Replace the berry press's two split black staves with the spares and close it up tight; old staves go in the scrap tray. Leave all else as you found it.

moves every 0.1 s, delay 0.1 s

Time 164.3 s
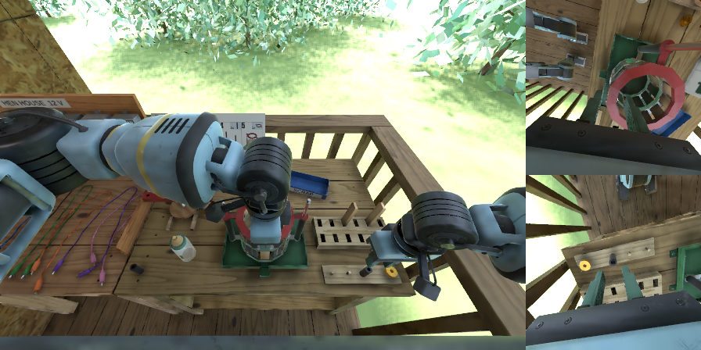C548 R571620287500600500400500500031e638548254 L501600294501600501499499600040e424541297 E500548

L500513499
L500508500
hold
L500500500
L500500500500500500461
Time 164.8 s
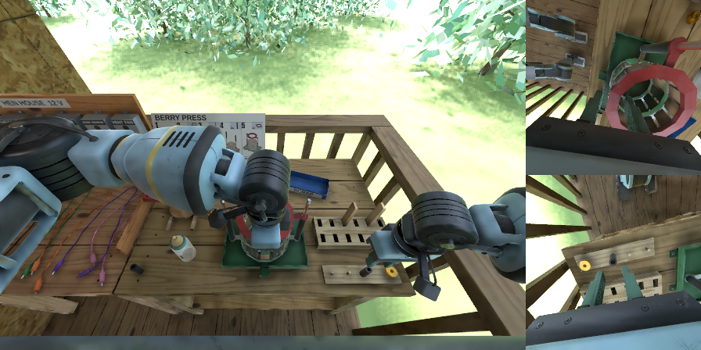C548 R571620287500600500400500500031e638548254 L502605294501600501499499600040e424544297 E500548

L500500500
hold
hold
hold
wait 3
L500490500
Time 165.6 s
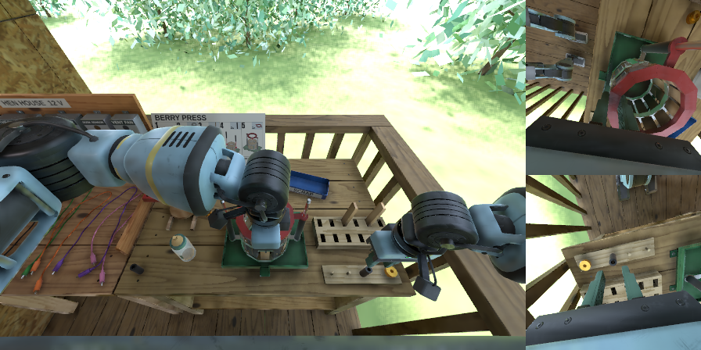C548 R571620287500600500400500500031e638548254 L502605294501600501499499600017e424544297 E500548

R500498500500500499497 L500480500
R498490500500501499500 L500471501
R494481501500503500500 L500467500
R484472503499508500500 L500465500
R472466505499513500500 L499465501
